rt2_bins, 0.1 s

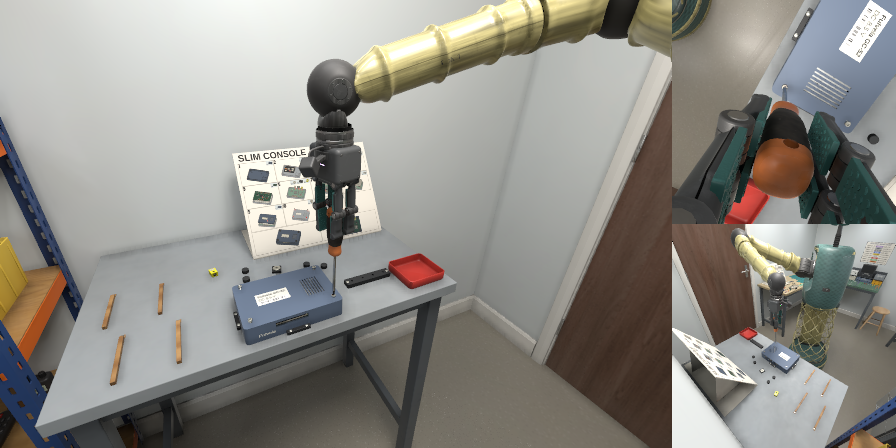R 661 -296 216, -1 -1 -100, 98 -20 0, 31. Base. Camera 329 110 472, 57 -70 -44, -77 -63 1

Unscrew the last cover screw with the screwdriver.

0 129 128 128 128 128 168 206 128 128 128
